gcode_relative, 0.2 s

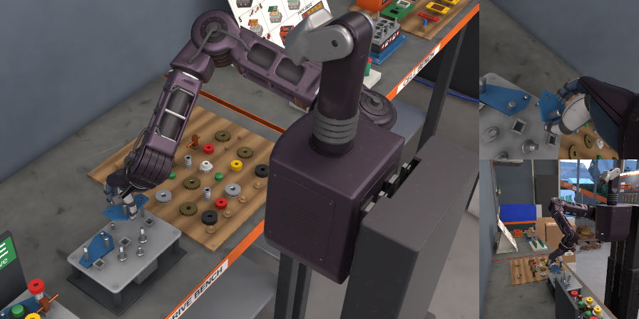R 453 74 1005, -1 0 -100, 98 -18 -1, 41, tips 12 10 105, 20 65 106, 5 62 105, -8 36 47, -18 35 43. Base. Camera -275 717 1990, 42 -61 -67, -81 -59 3

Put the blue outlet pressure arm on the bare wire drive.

G91 G1 X-0.1 Y0.7 Z-2.7 A0.0 B0.0 C0.0 S26.2
